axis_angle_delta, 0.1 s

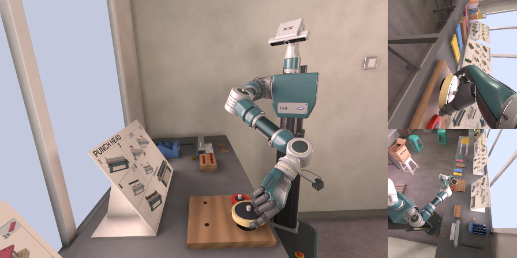R 698 3 52, 19 -68 -71, 96 28 -1, 62, tips 15 -7 125, 15 97 125, 7 44 70, -10 40 61, -21 39 55. Base. Camera 1194 138 432, -81 -53 -25, -54 84 -6

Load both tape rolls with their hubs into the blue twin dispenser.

position: -1.1 -1.4 4.3; rotation: 0.74 0.21 -0.63 4.7; gripper: 4.7; thumb: 0.0 2.3 0.3; index: 0.1 -2.5 0.1; middle: 0.0 0.0 -0.3; ring: 0.0 0.0 -0.3; little: 0.0 0.0 -0.1
base: 0.0 0.0 0.0
